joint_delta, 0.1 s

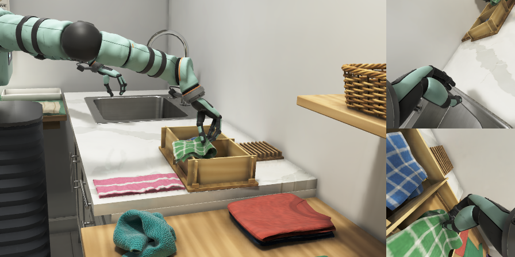R joints 72 64 -82 72 80 -67 56, 590 -420 102, -17 -29 -94, 98 -13 -13, 0, tips 10 29 105, 16 41 105, 4 43 106. L joints 34 64 -44 129 52 -68 68, 440 181 123, 19 -8 -98, -90 38 -20, 24, tips 13 -21 105, 18 -57 105, 3 -58 105. Torso joints 359. Base. Camera 167 -1450 443, 33 90 -27, 94 -34 3

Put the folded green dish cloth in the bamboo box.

R499494501490500503495499t504518494i500490496m499495497 L500500500500500500500499t500500500i500500500m500499500 B500500500
